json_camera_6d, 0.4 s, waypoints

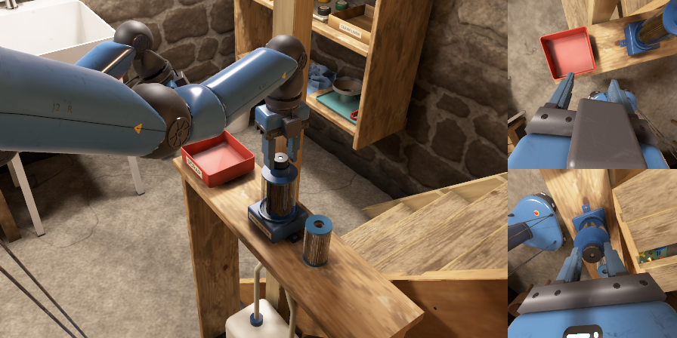R 54 -23 977, 0 78 62, 89 -28 35, 43. L -143 -104 1073, 41 66 63, 19 62 -76, 66. Base. Camera 781, 0 -78 -63
{"right": {"position": [0.054, -0.023, 0.977], "rotation": [-0.454, -0.556, 0.697, 0.891, -0.284, 0.354], "gripper": 0.043}, "left": {"position": [-0.143, -0.104, 1.073], "rotation": [0.893, -0.433, -0.128, 0.189, 0.616, -0.764], "gripper": 0.066}, "base": [0.000, 0.000, 0.000]}

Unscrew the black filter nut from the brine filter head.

{"right": {"position": [0.054, -0.023, 0.977], "rotation": [0.087, -0.625, 0.776, 0.996, 0.055, -0.067], "gripper": 0.043}, "left": {"position": [-0.143, -0.104, 1.073], "rotation": [0.892, -0.433, -0.128, 0.189, 0.616, -0.764], "gripper": 0.066}, "base": [0.000, 0.000, 0.000]}
